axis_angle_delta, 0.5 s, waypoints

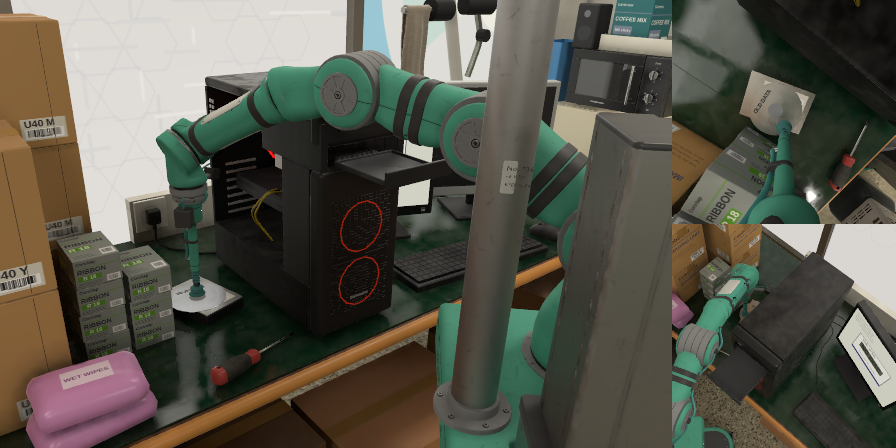R 362 664 56, 0 0 -100, 0 -100 0, 40. Camera -611 262 646, 91 11 -39, 13 -99 2

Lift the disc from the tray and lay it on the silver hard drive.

position: -1.6 -3.6 8.5; rotation: -0.96 0.26 0.12 0.2
